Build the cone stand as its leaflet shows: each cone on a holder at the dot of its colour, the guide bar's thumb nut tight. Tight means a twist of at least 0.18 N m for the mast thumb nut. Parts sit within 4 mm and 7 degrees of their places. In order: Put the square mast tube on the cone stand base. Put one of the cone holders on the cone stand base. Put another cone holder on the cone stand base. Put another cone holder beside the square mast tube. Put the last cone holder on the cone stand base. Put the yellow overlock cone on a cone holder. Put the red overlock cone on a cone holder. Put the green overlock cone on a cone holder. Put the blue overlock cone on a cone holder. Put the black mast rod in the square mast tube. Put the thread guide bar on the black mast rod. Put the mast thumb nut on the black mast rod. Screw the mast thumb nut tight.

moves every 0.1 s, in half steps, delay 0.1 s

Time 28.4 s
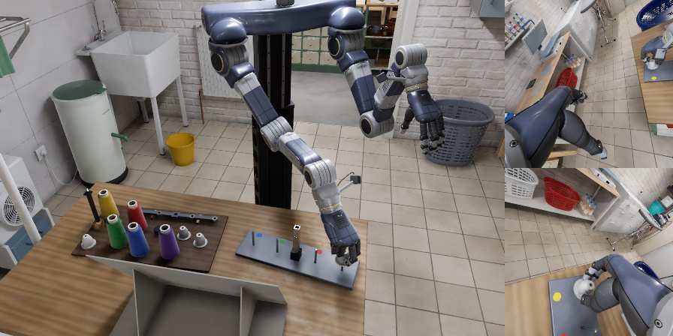C534 R558702432501600500545500411023t515527624i524565626m506565625r490543556l478542551e517660527 L615647491500600500473500596096t515512623i521394624m504394625r487393622l472396602e605664550

R497508500
R496508502
R498508503
R499510502
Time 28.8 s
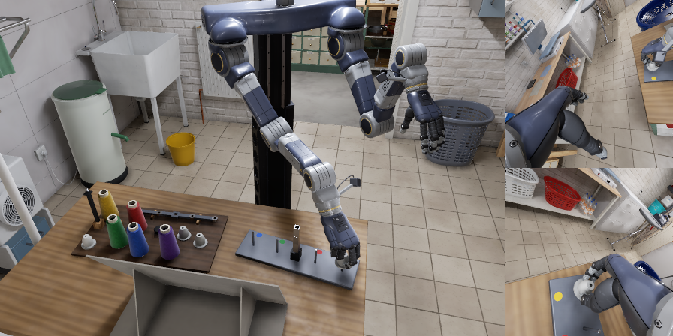C534 R558704432501600500545500411023t515527624i524565626m506565625r490543556l478542551e517660527 L615647491500600500473500596096t515512623i521394624m504394625r487393622l472396602e605664550

R499510502
R499508502
R498508503
R496508502
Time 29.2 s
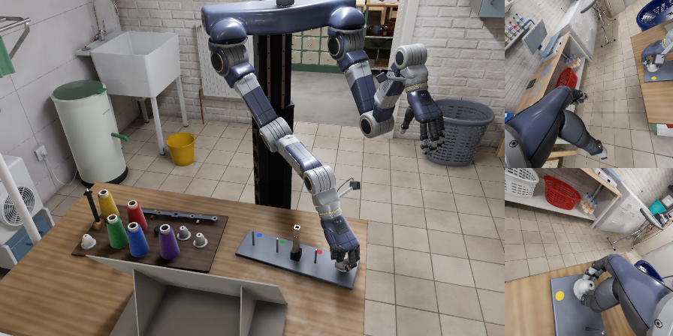C534 R558707432501600500545500411023t515527624i524564626m506565625r490543556l478542551e517660527 L615647491500600500474500596096t515512623i521394624m504394625r487393622l472396602e605664550

R499510502
R499510502
R499508502
R498508503
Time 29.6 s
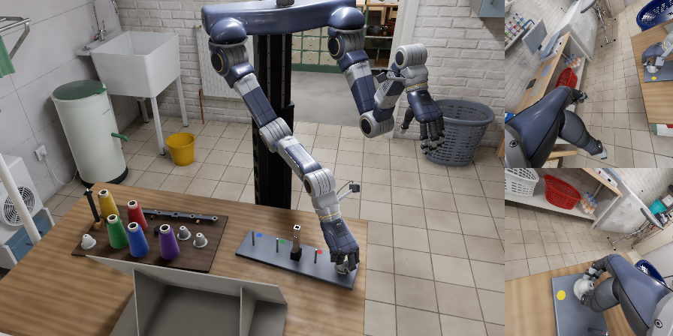C534 R558709432501600500545500411023t515527624i524564626m506565625r490543556l478542551e516660527 L615647491500600500473500596096t515512623i521394624m504394625r487393622l472396602e605664550

R498508503
R499510502
R499508502t501509498i499495498m500497499
R499504502500498500500t500503500i500498500m500499500
